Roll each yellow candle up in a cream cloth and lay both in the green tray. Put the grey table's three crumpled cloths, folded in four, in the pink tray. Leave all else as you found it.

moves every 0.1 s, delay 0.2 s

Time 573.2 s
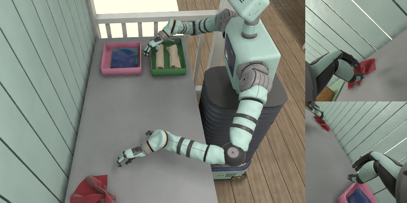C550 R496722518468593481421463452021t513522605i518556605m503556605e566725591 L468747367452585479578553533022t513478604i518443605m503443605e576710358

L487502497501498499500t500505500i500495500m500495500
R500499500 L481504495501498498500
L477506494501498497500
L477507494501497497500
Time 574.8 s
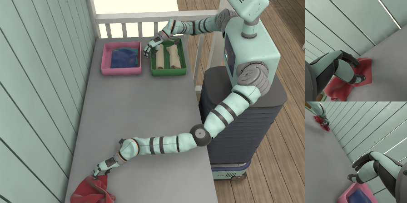C550 R496722518468593481421463452021t513522605i518556605m503556605e566725591 L442760359464591480579541545032t513483604i518438605m503438605e548711381

L500502500
L501502500
L502502500
L502501500
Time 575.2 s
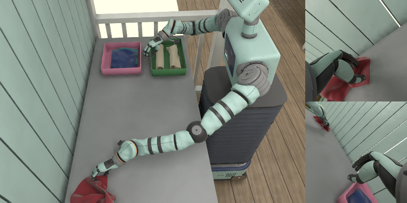C550 R496722518468593481421463452021t513522605i518556605m503556605e566725591 L440763359464591480579541545032t513483604i518438605m503438605e546711384

L502500500
hold
hold
hold
hold
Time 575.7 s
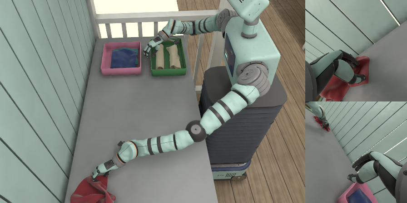C550 R496722518468593481421463452021t513522605i518556605m503556605e566725591 L440764359464591480579541545032t513483604i518438605m503438605e546711385

hold
L503498501
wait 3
L502500500
L502502501
L503501503500500499500
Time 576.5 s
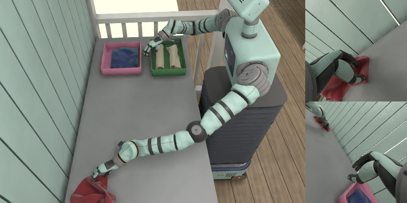C550 R496722518468593481421463452021t513522605i518556605m503556605e566725591 L441764359464591480579541545032t513483604i518438605m503438605e546712385

L506500505
L508500507501499499500
L510499509501499498500t500503501
L511499510501499498500e507502491
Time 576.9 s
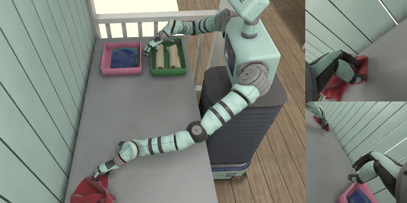C550 R496722518468593481421463452021t513522605i518556605m503556605e566725591 L442765360465592480580540545030t513481604i518438605m503438605e547712384

L511500510501499498500t500504501
L511500510501499498500
L510500511502499498500t500505501
L509500508t500505500
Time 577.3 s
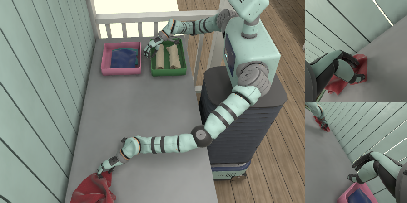C550 R496722518468593481421463452021t513522605i518556605m503556605e566725591 L446765365468593481580537547029t513480604i518438605m503438605e552714379

L507500505501499499500t500506500
L504500503
Lt500506501
hold
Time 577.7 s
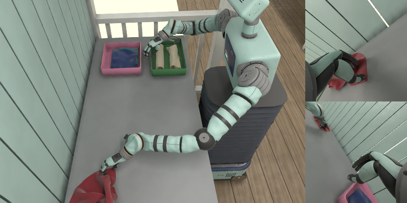C550 R496722518468593481421463452021t513522605i518556605m503556605e566725591 L449765368470594482580535549030t513482604i518438605m503438605e553715378

hold
L504500504500500499500
L508501508501499497500
L512501512503497496500t501506500
L515501516504497495500
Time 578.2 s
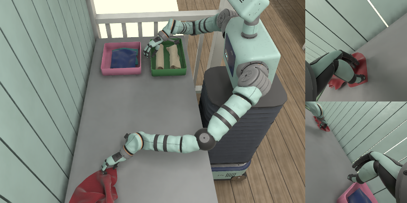C550 R496722518468593481421463452021t513522605i518556605m503556605e566725591 L450765369471594482580534549031t512483605i518438605m503438605e554715377

L515502518503497495500
L515502517503496495500
L514501516504496494500
L514501516504497494500t500504501e500502502
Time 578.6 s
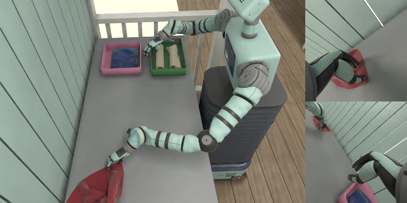C550 R496722518468593481421463452021t513522605i518556605m503556605e566725591 L456765375478597486580526554032t513483604i518438605m503438605e556717377

L514501516503497495500e500502502
L514501515503497496500
L513501515503497496500
L513501515502498497500t500503500
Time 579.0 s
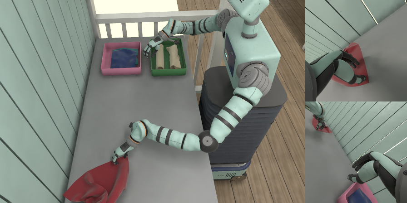C550 R496722518468593481421463452021t513522605i518556605m503556605e566725591 L462766383487599490578516560033t513484605i518438605m503438605e557719377

L513502515502498497500
L512501515502498497500t500502500
L512501514502498497500
L511501513502498497500t501502500
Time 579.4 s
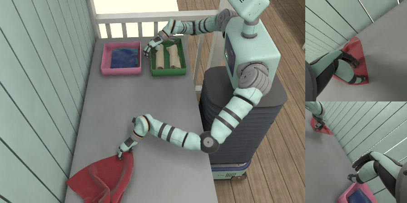C550 R496722518468593481421463452021t513522605i518556605m503556605e566725591 L468766390492600494577510563033t513484604i518438605m503438605e558722378

L509501511502498498500
L507500507501498498500
L504500504t500502501
hold
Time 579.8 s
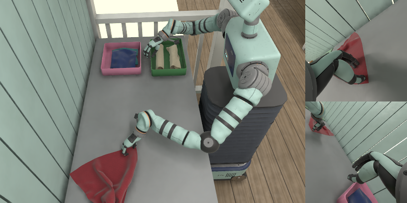C550 R496722518468593481421463452021t513522605i518556605m503556605e566725591 L471766395495600496575506566032t513484604i518438605m503438605e559723379

Lt500501501
hold
hold
L501501500502500499500
L501502500503500497500
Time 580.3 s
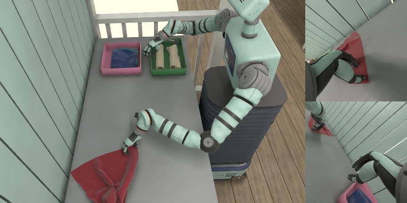C550 R496722518468593481421463452021t513522605i518556605m503556605e566725591 L472766396497600497575505566032t513483605i518438605m503438605e559724380

hold
Lt500502500
L501501500
hold
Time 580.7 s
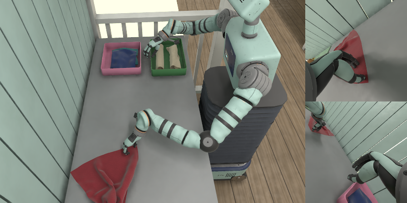C550 R496722518468593481421463452021t513522605i518556605m503556605e566725591 L472767396500600500575501566031t512483605i518438605m503438605e558723380

Lt500497500i500503500m500502500
Lt500495500i500505500m500508500
Lt500494500i500505500m500510500
Lt500494500i500506500m500505500
Lt500494500i500506500m500504500
Lt500494500
Lt502484495i499510497m501506498
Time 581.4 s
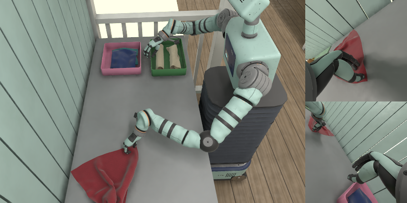C550 R496722518468593481421463452021t513522605i518556605m503556605e566725591 L472766396500600500575501566019t512478605i518445606m503447605e558723380

Lt504472488i499518493m501511496
Lt503476489
Lt501490496i500507497m500503499
Lt501494498i499504499m500501500
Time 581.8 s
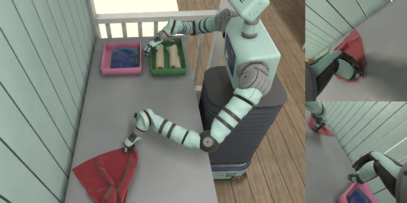C550 R496722518468593481421463452021t513522605i518556605m503556605e566725591 L472767396500600499575501566000t513465602i517454604m504453603e558723380

Lt500497500i499503500m500500501
Lt500499500i500502500
Lt500500501i500501500
Lt500501500
Lt500502500
Lt500502501i500500501m500500501
L501500500t500502501i500499501
hold
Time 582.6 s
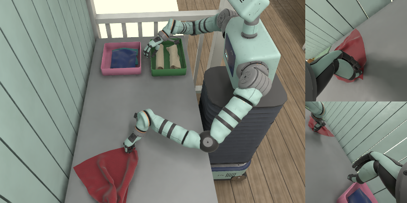C550 R496722518468593481421463452021t513522605i518556605m503556605e566725591 L472767396499600499575501566001t513468603i517454605m504454605e558723380

hold
Lt500499500i501500500
Lt500495499i500503499m500502499
Lt501491497i500506498m500503499
Lt501489496i499507497m500504498
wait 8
L502497500500501501500
L502492500
L503485502500501502500
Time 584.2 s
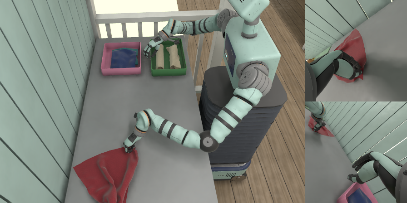C550 R496722518468593481421463452021t513522605i518556605m503556605e566725591 L472767396499600499575501566000t513466603i517455605m504456604e558723380

L504480504500502503500e500494493
L504477505500503503500
L504475506500503503500
L504473508500504504500
